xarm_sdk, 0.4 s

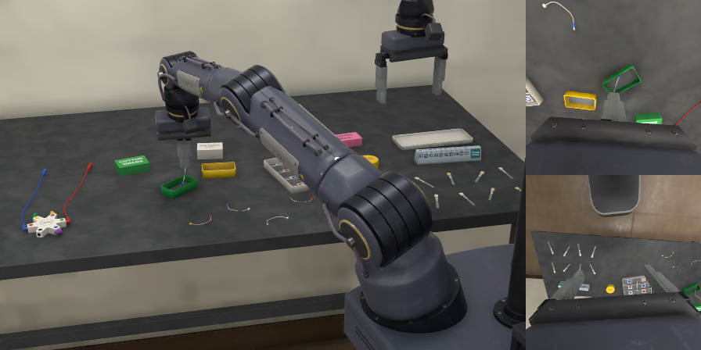R 443 -46 266, 0 0 -100, 0 100 0, 110. L 718 336 65, 18 -4 -98, 18 98 0, 0. Camera -953 762 856, 85 -31 -43, -35 -94 -1
right.set_servo_cartesian([443.0, -45.6, 265.6, -179.9, -0.1, -180.0])
right.set_gripper_position(850)
left.set_servo_cartesian([718.2, 335.7, 65.3, -179.8, 10.4, 169.6])
left.set_gripper_position(0)

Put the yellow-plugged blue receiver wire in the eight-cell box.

right.set_servo_cartesian([443.1, -45.7, 265.5, -180.0, -0.1, -180.0])
left.set_servo_cartesian([704.5, 265.8, 93.8, -179.8, 10.4, 160.5])
